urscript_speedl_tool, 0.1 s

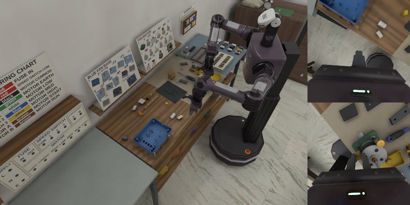R 360 1297 1356, 0 100 0, -39 0 92, 19. L 180 1203 930, -20 98 -4, 21 8 97, 0. Base. Camera 1440, -5 76 65, 100 6 0

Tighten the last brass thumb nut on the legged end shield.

speedl(in_tool([0.000, -0.001, 0.000, -0.04, 0.04, 1.56]), a=5) # right
rq_move(255) # right
speedl(in_tool([0.000, 0.000, 0.000, 0.00, 0.00, 0.00]), a=5) # left
rq_move(255) # left
set_base([0.000, 0.000, 0.00])
